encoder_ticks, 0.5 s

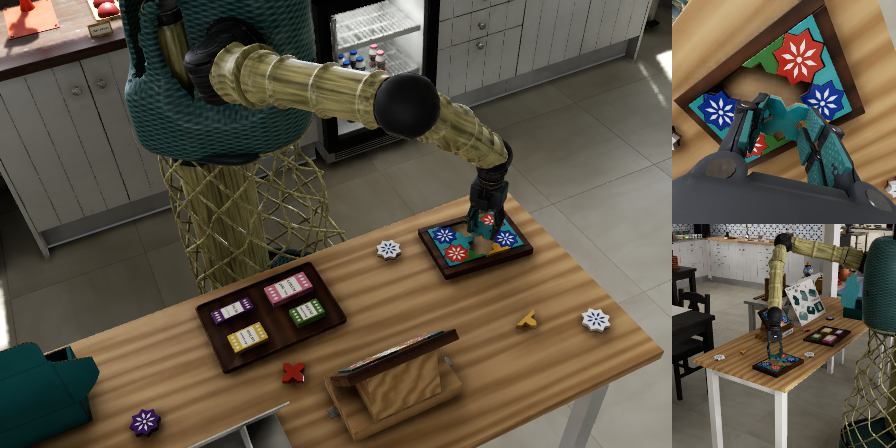R joints 107 25 40 106 -85 -46 -5, 677 -107 855, 0 -1 -100, 97 -22 0, 48. Torso joints 765. Base. Camera 757 -1415 2134, -25 67 -70, 95 29 -6
3261,2334,2502,3259,1082,1529,1993,48,765,0,0,2048

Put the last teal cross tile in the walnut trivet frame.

3237,2306,2507,3233,1080,1541,1966,36,765,0,0,2048
